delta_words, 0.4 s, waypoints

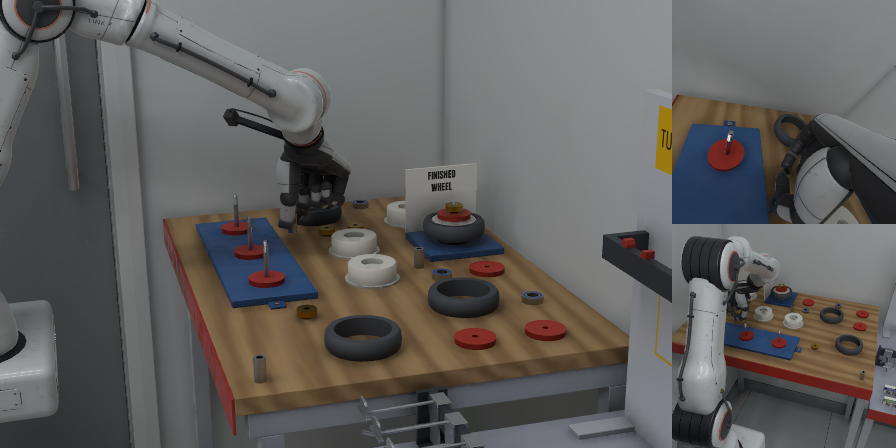R -85 566 1797, -16 99 5, 30 0 95, 0, tips 25 50 154, 26 81 156, 9 62 99, -14 57 89, -30 57 80. Base. Camera 590, -1 30 95, 100 2 0

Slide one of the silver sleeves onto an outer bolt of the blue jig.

R left 48 up 47 away 9 cw 15 close 1t500506498i501494498m500500493r499501493l500501496
